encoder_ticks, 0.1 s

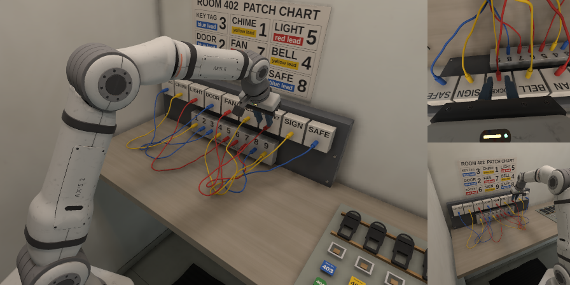R joints 33 20 84 8 48 -15, 615 -337 198, 46 -18 -87, 37 93 0, 26. Torso joints 361. Camera -184 -403 608, 81 23 -53, 29 -96 2
2426,2275,3000,2134,2590,1877,26,361

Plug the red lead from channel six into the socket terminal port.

2435,2217,3027,2132,2635,1874,60,361
